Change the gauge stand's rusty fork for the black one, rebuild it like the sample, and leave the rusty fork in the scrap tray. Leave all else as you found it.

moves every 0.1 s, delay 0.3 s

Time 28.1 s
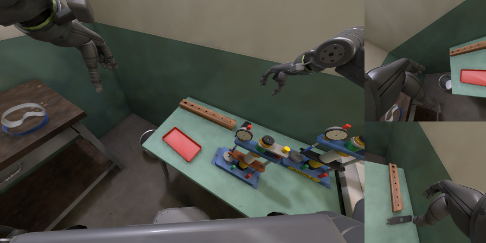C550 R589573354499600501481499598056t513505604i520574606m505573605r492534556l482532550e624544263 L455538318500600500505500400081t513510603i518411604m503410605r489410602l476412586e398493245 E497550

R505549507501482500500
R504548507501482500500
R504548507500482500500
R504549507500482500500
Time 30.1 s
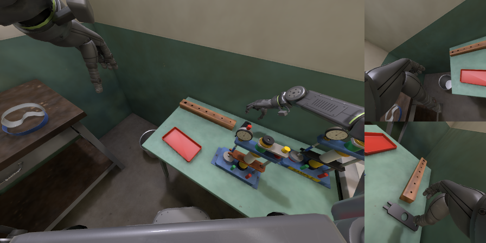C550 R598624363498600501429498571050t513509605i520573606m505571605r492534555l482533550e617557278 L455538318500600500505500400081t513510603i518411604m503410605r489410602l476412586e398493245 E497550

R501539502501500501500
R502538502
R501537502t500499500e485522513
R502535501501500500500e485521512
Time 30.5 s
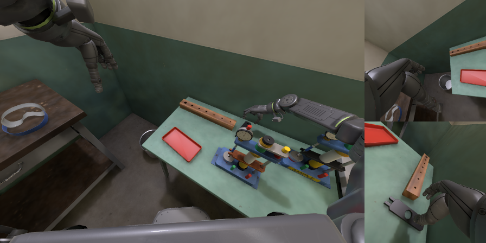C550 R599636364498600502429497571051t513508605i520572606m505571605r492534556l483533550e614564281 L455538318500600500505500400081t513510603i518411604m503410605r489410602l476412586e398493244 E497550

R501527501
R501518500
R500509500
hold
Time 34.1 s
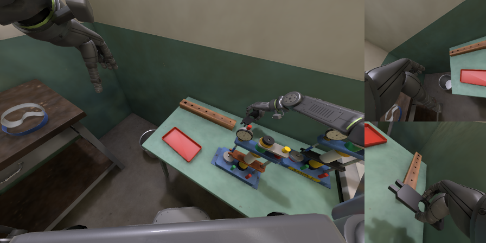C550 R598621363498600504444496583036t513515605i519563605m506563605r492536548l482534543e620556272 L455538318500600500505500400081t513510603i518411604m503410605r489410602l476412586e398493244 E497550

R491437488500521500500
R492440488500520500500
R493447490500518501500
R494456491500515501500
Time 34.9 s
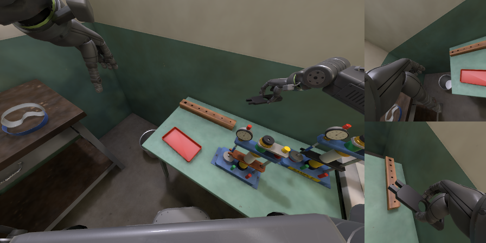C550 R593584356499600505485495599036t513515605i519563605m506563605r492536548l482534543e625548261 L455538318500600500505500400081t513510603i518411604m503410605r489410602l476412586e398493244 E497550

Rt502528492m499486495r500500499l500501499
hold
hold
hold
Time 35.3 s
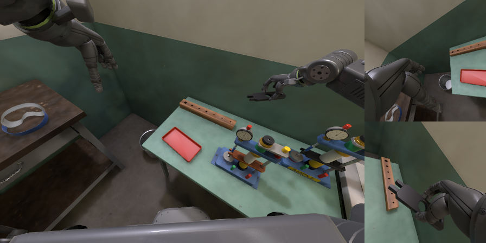C550 R593582356499600505488495599035t513515605i519563605m506563605r492536548l481535543e625547261 L455538318500600500505500400081t513510603i518411604m503410605r489410602l476412586e398493244 E497550

hold
hold
hold
R498497498
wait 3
L499499498
R499492499e499491501 L499494498e500494502
R499484499e499483501 L499486498e500486502
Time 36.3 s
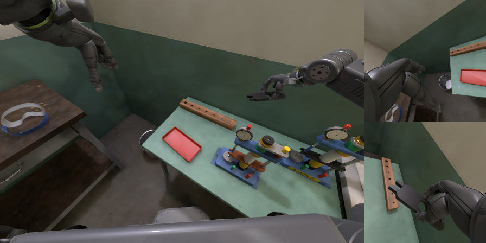C550 R592582356499600505488495599035t513515605i519563605m505563605r492536547l481535543e625547261 L455538318500600500505500400081t513510603i518411604m503410605r489410602l476412586e398493244 E497550

R499475499e499475501 L498477498e500478502
R499471498e499473501 L498473498e500474501
R499472498e500473501 L498474498e500473501
R499479498e500480501 L499481498e500480502
Le500489502
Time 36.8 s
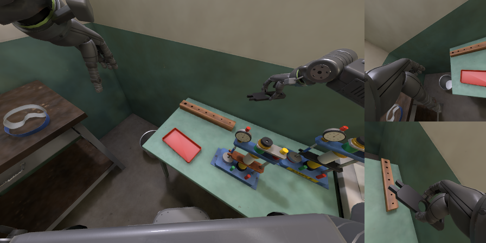C550 R592582356499600505488495599035t513515605i519563605m505563605r492536547l481535543e625545261 L455537318500600500505500400081t513510603i518411604m503410605r489410602l476412586e398491244 E497550

L499497499
hold
hold
hold
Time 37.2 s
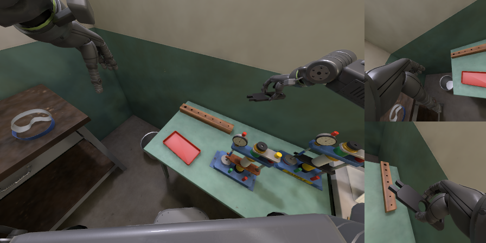C550 R593582356499600505488495599035t513515605i519563605m505563605r492536547l481535543e625547261 L455538318500600500505500400081t513510603i518411604m503410605r489410602l476412586e398493245 E497550

hold
B499501494
B497504483
B495507468
B492510455
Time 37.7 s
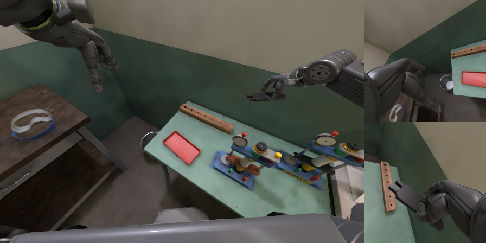C550 R593582356499600505488495599035t513515605i519563605m505563605r492536547l481535543e625547261 L455538318500600500505500400081t513510603i518411604m503410605r489410602l476412586e398493245 E497550

B490513443
B489516434
B488517426
B488518422
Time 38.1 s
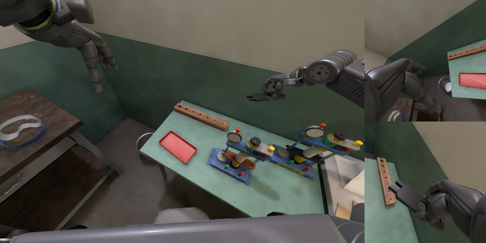C550 R592582355499600505488495599035t513515605i519563605m505563605r492536547l481535543e625547257 L455538318500600500505500400081t513510603i518411604m503410605r489410602l476412586e397493245 E497550

B487518420
B488518421
B488517425
B489516431
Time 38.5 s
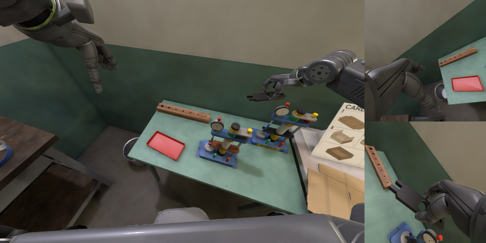C550 R592582356499600505488495599035t513515605i519563605m505563605r492536547l481535543e625547261 L455538318500600500505500400081t513510603i518411604m503410605r489410602l476412586e398493245 E497550

B490514440
B492511450
B494508463
B496505477
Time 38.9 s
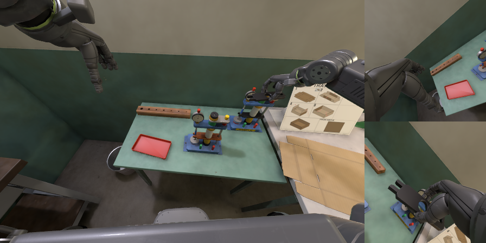C550 R592582356499600505488495599035t513515605i519563605m505563605r492536547l481535543e625547259 L455538318500600500505500400081t513510603i518411604m503410605r489410602l476412586e397493246 E497550

hold
hold
hold
hold
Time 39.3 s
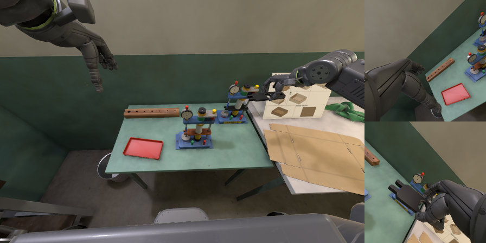C550 R593582356499600505488495599035t513515605i519563605m505563605r492536547l481535543e625547262 L455538318500600500505500400081t513510603i518411604m503410605r489410602l476412586e398493245 E497550

hold
hold
L497499498
L489497500501499499500
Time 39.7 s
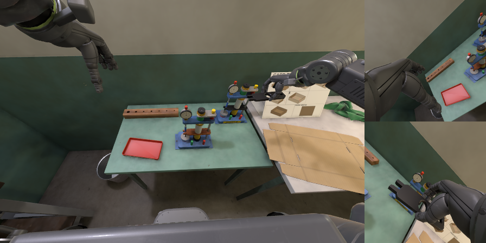C550 R593582356499600505488495599035t513515605i519563605m505563605r492536547l481535542e625547261 L455538318500600500505500400081t513510603i518411604m503410605r489410602l476412586e398493244 E497550

L476494502503496498500e488508490
L458490503505494497500e480515481
L441489503506492495500e473524473
L427492501507491493500e466536469
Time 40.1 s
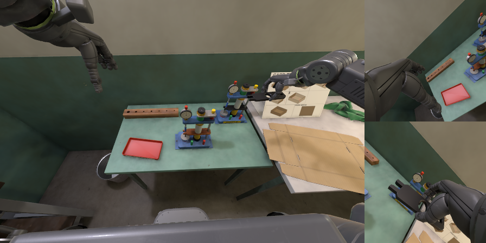C550 R592582356499600505488495599035t513515605i519563605m505563605r492536547l481535543e624547261 L454537318500600500505500400081t513510603i518411604m503410605r489410602l476412586e396494243 E497550

L418500500507490491500e461549468
L416512499506492489500e459561472
L421527500504496488500e460574480
L436543504502501488500e464584493
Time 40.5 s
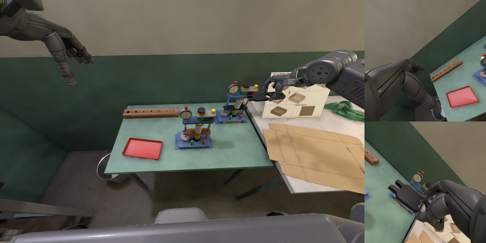C550 R592582356499600505488495599035t513515605i519563605m505563605r492536547l481535543e625547261 L434534320507599508515507401081t513510603i518411604m503410605r489410602l476412586e385505233 E497550

L459557512501507488500e472589510
L488566522500514490500e481588529
L517568531499519492500e492587548
L544565536498523496500e503573561
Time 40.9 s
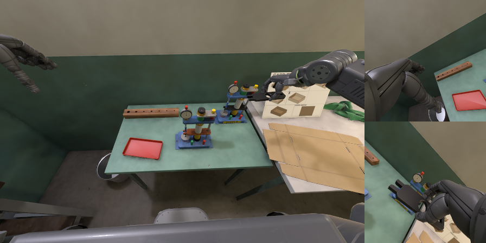C550 R593582356499600505488495599035t513515605i519563605m505563605r492536547l481535543e625547262 L410544321522597513520508402081t513510603i518411604m503410605r489410602l476412586e372533230 E497550

L567555538498527500500e514559573
L583544536500530506500e523540579
L591532530501531510500e530525580
L591523522503530514500e534510575
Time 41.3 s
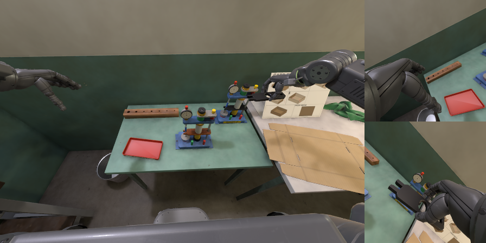C550 R593582356500600505488495599035t513515605i519563605m505563605r492536547l481535542e625547261 L416567332533594505498506400081t513510603i518411604m503410605r489410602l476412586e372559247 E497550

L586516515505528516500e536498568
L575511509506525516500e535492557
L560507504506521515500e532488546
L545504501505516512500e526488534
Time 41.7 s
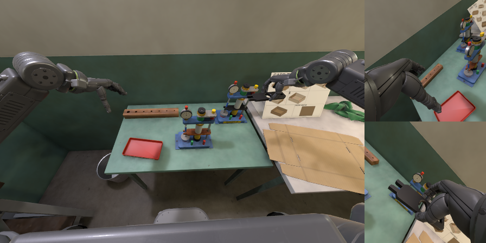C550 R593582356500600505488495599035t513515605i519563605m505563605r492536547l481535542e625547261 L445578341521598495463504407081t513510603i518411604m503410605r489410602l476412586e382565273 E497550

L529502499504511509500e519490523
L515501498503506505500e512494513
L505500498e506497506
hold
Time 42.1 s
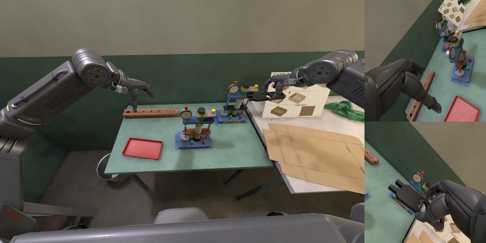C550 R593582355499600505488495599035t513515605i519563605m505563605r492536547l481535543e625547261 L465581344503600498441500419081t513510603i518411604m503410605r489410602l476412586e391561286 E497550

hold
hold
hold
hold
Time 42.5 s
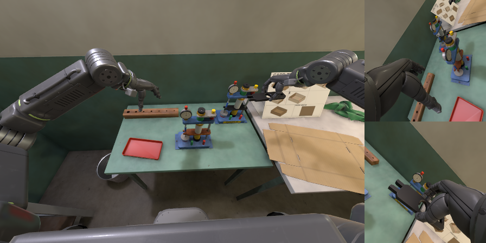C550 R593582355499600505488495599035t513515605i519563605m505563605r492536547l481535542e625547261 L468581344500600500438500421081t513510603i518411604m503410605r489410602l476412586e392560287 E497550

L498499498
L497499497
Rt503528492i500488498m499486496
hold
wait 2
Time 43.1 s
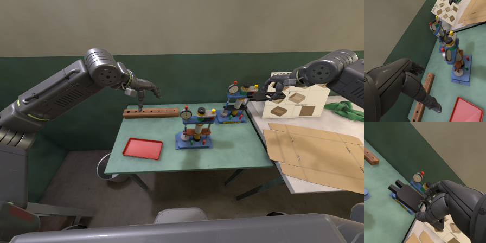C550 R593582355499600505488495599036t513515605i520563606m505563605r492536547l481535542e625547261 L467581343500600500438500421081t513510603i518411604m503410605r489410602l476412586e392560287 E497550

hold
Li501500500r500506501l500501500
Lm501500500r500528499l501515506
Li502500500r501552479l504541500
Lm502500500r502547457l506552478
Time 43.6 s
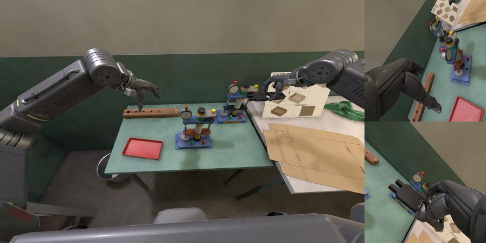C550 R593582355499600505488495599035t514515605i520563606m505563605r492536547l481535542e625547261 L467581343500600500439500421081t513510603i518411604m503410605r489411602l476413586e392560287 E497550

Lr500525460l504536462
Lr500504476l502513468
Lr501500494l500499485
Lr501500498l500500496
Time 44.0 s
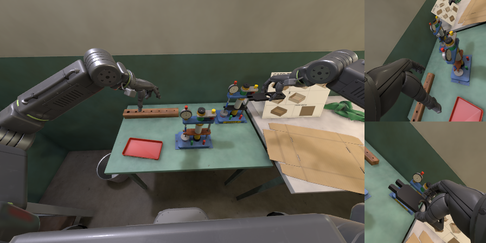C550 R593582355499600505488495599035t514515605i520563606m505563605r492536547l481535543e625547261 L467581343500600500439500421081t513510603i520411604m505410605r490466571l482463576e392560287 E497550

R499498497 Lr501500498l501500498
R499498492500501500500 Ll500500497
R500499485500503500500 Ll500500498
R502502475500506500500 Ll500500499
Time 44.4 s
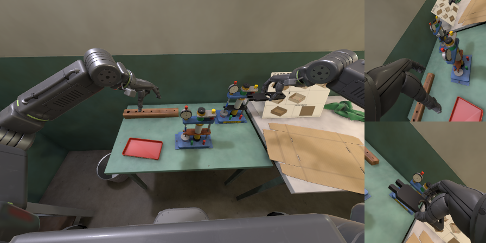C550 R593582355499600505488495599035t514515605i520563606m505563605r492536547l481535542e625547261 L467581343500600500439500421081t513511603i520411604m506410605r492467558l482467553e392560287 E497550

R503510467501509500500
R504523461501511500500
R504537464500511501500
R502550474500510501500
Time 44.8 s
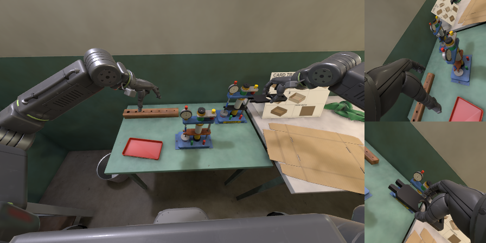C550 R593583350500600505492495600035t514515605i520563606m505563605r492536547l481535542e627549255 L467581343500600500438500421081t513511603i520411604m506410605r492467556l482467550e392560286 E497550

R501559485500509501500
R499563492500508500500
R499564496500507500500
R498564497500507500500
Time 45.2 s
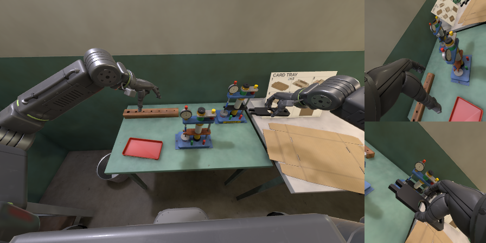C550 R595597340500600506505494600035t514515605i520563606m505563605r492536547l481535542e628552247 L467581343500600500439500421081t513511603i520411604m506410605r492467556l482467550e392560287 E497550

R499564497500507500500
R499564496500507500500
R499564497500507500500e492511532
R499564497500507500500t501528492i499487497e490512534
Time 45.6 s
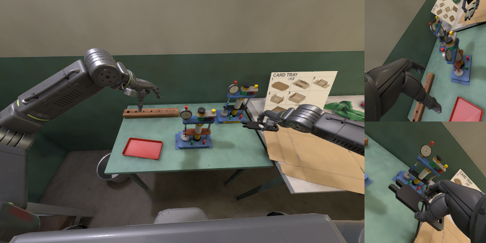C550 R595619339500600506514494599035t514515605i520563606m505563606r492536547l481535542e627554251 L467581343500600500438500421081t513511603i520411604m506410605r492467556l482467550e392560287 E497550

R499562498501506500500
R499558497501506500500
R499551497501506500500
R499540498
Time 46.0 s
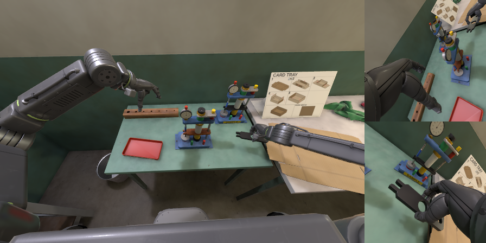C550 R595645338500600506523494597035t514515605i521563606m505563606r492536547l481535542e624558261 L467581343500600500439500421081t513511603i520411604m506410605r492467556l482467550e392560287 E497550

R499529498500503500500
R499519499
R500514499
R500512499500501499500
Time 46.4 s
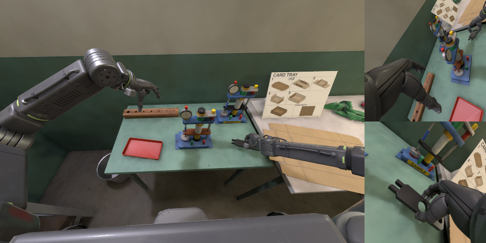C550 R595660338500600506528494596035t513515605i521563606m505563606r492536547l481535542e621565269 L467581343500600500439500421081t513511603i520411604m506410605r492467556l482467550e392560287 E497550

R500510499
R499508499
R499505499
R499502499
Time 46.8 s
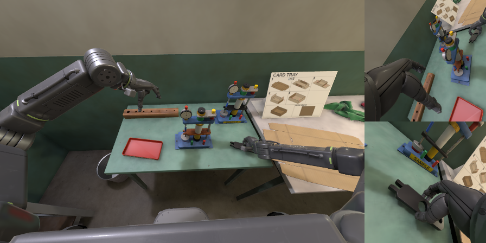C550 R595666337500600506529494596035t513515605i521563606m505563606r492536547l481535542e619569271 L467581343500600500439500421081t513511603i520411604m506410605r492467556l482467550e392560287 E497550

R500500499
hold
R499498499
hold
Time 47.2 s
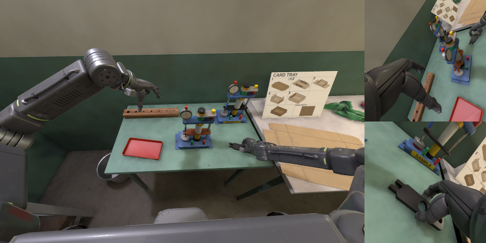C550 R595668337501600506529494596035t513515605i521563606m505563606r492536547l481535542e618570271 L467581343500600500439500421081t513511603i520411604m506410605r492467556l482467550e392560287 E497550

hold
R499499499t501516497i499493499m500492498 Lt500495501i500508501m500505500
Rt500501500i500499500m500499500 Lt500490501i500513501m500511500
Rt500499500i500501500m500501500 Lt500489501i500513500m500512500
Rt500499500i500501500m500501500 Lt500492500i500504500m500510500
Rt500499500i500502500m500502500 Lt500495500i500503500m500505500
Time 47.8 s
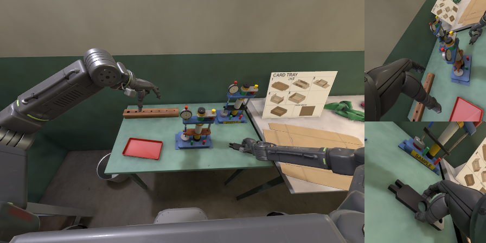C550 R595668338501600506529494596036t513514605i520563606m505563606r492536547l481535542e618570272 L467581343500600500439500421080t513508604i520417605m505414605r492467556l482467550e392560287 E497550

Rt500498500i500503500m500502500 Li500503500m500501500
Rt500493499i500507499m500507499r500500501l500500501 Lt500487500i500508500m500506499r500500498l500500499
Rt500492499i500508499m500508499r500498505l501498503 Lt500496500i500501500m500502500r500500499
Rt500494500r500499504l501498505 Lt500501500i500498500l501500500
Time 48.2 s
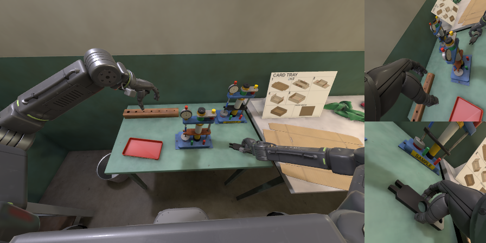C550 R595668338501600506529494596041t513512605i521565606m505565606r492536547l481535542e618570272 L467581343500600500439500421059t513497604i520425605m505425605r492467556l482467550e392560287 E497550

Rt500498500r500497504l501498504 Ll500500501
Ri499501500r500498503l500499504 Lm500499500
hold
R499497499r500500502
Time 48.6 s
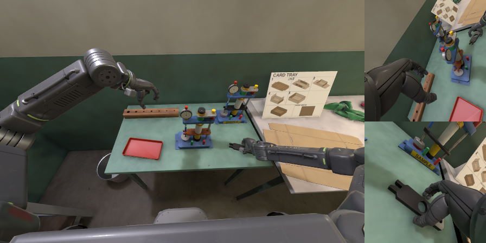C550 R595668338501600506529494596056t513504604i521573605m505573605r492535551l482533546e618570272 L467581343500600500439500421053t513493605i520428605m505427605r492467555l482467550e392560287 E497550

R498493499
R497484500500501500500
R495473500500503500500r500501501e505486497
R491461500499504501500e507480495
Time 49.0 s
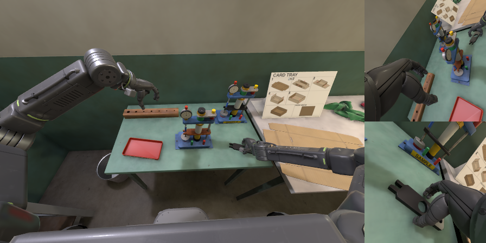C550 R595668338501600506529494596056t513505604i520574605m505574605r492533554l482533549e618570272 L467581343500600500439500421055t513495605i520427605m505427605r492467555l482467550e392560287 E497550

R488449500499505501500
R486440500499506500500
R486434500499507500500
R485432501498507500500
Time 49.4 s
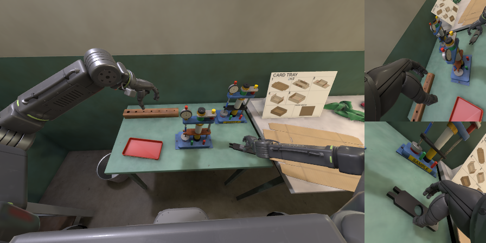C550 R593658338500600506532495595056t513505604i520574605m505574605r492534555l482533549e621564269 L467581343500600500438500421056t513495605i520427605m505427605r492467555l482467550e392560287 E497550

R485432500498507501500
R484432501498506500500
R485431501498506500500
R484431501498507500500e500483505
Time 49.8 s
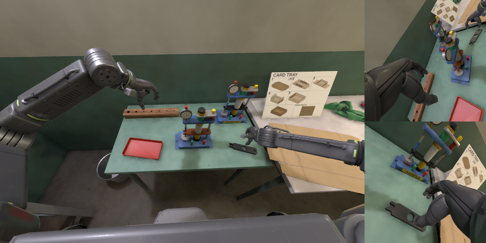C550 R588637339501600504540496592056t513505604i520574605m505574605r492534555l482533549e624557264 L467581343500600500438500421056t513495605i520427605m505427605r492467555l482467550e392560287 E497550

R483432501498507500500e497482508
R479435502498506501500e493475516 Le500500500
R473441504e488461523
R467446505499503500500e481446528
